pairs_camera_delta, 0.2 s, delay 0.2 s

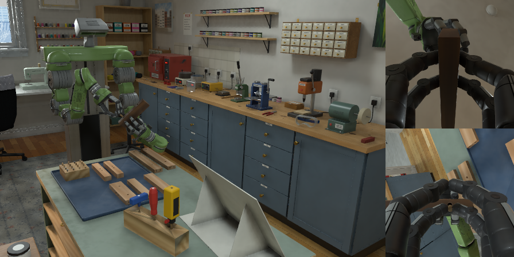R -383 -77 1786, 67 74 11, -74 66 12, 0, tips 19 -7 146, 18 6 146, -18 10 147, -18 -10 147. L -337 -48 1835, -59 -55 -58, 32 50 -80, 12, tips 19 13 145, 18 -15 145, -18 -15 145, -18 13 145. Base. Camera 747, 2 -96 -28

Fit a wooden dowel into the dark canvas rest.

R: position x=+2 y=+2 z=+0 rotation rx=+0.0 ry=+0.1 rz=+0.0 thumb thumb_x=-1 thumb_y=+2 thumb_z=+0 index index_x=+0 index_y=-4 index_z=-2 middle middle_x=+0 middle_y=-5 middle_z=-2 ring ring_x=+0 ring_y=+5 ring_z=-2 | L: position x=+0 y=+0 z=+0 rotation rx=+0.0 ry=+0.0 rz=-0.1 grip=-12 thumb thumb_x=+0 thumb_y=-41 thumb_z=-30 index index_x=+0 index_y=+55 index_z=-55 middle middle_x=+0 middle_y=+56 middle_z=-57 ring ring_x=+0 ring_y=-54 ring_z=-52 | base forward=+0 left=+0 turn_left=+0.0
